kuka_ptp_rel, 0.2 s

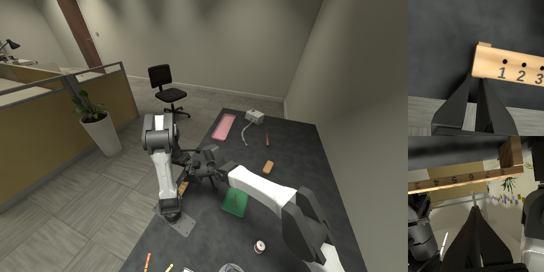R joints 70 50 62 12 50 -23, 187 324 86, -39 82 -42, -90 -43 0, 3. L joints -39 14 120 57 72 58, 298 379 17, 5 -36 -93, -99 -16 1, 13. Camera -88 46 657, 65 42 -63, 54 -84 0

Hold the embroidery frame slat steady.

R: PTP_REL {A1 -0.03, A2 0.18, A3 0.23, A4 0.00, A5 0.00, A6 0.00}
R: GRIP(0.0)
L: GRIP(2.8)
